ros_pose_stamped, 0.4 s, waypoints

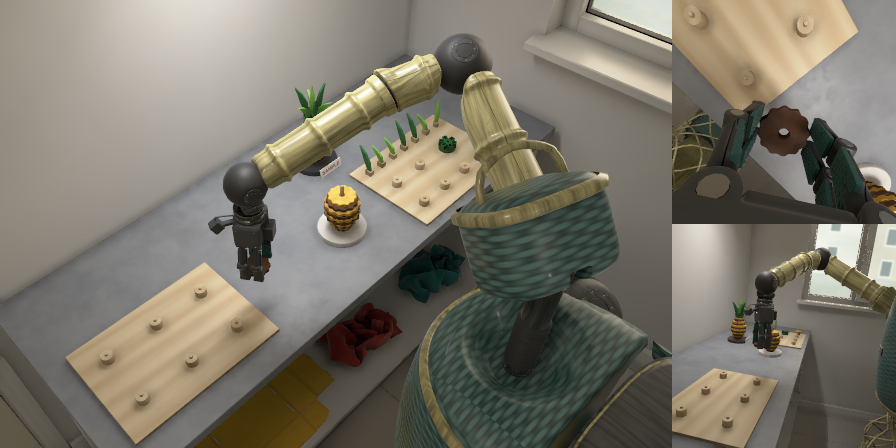R 651 47 927, -1 2 -100, 62 -79 -2, 57. Base. Camera -132 499 1997, 51 -45 -73, -66 -75 -1
pose: {position: {x: 0.6507, y: 0.0472, z: 0.9267}, orientation: {x: -0.945, y: -0.327, z: 0.000, w: 0.010}}
gripper: {position: 0.0570}
base: {forward: 0.0000, left: 0.0000, turn_left: 0.000}

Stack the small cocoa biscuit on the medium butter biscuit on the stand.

pose: {position: {x: 0.6732, y: -0.0913, z: 0.9648}, orientation: {x: -0.945, y: -0.327, z: 0.002, w: 0.007}}
gripper: {position: 0.0544}
